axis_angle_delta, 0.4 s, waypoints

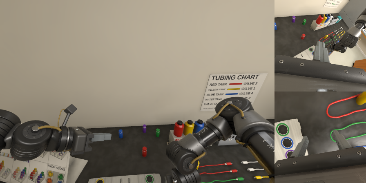R 433 -239 40, 34 -11 -94, -8 -99 9, 72. L 473 46 345, 37 -81 -46, -76 -55 35, 0. Base. Head -8 26. Camera 141 -14 685, 89 -13 -45, -15 -99 0

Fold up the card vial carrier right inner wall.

right position: 0.0 0.0 0.0
left position: -0.5 0.1 -10.4; rotation: 0.29 0.80 0.52 15.7
base: 0.0 0.0 0.0
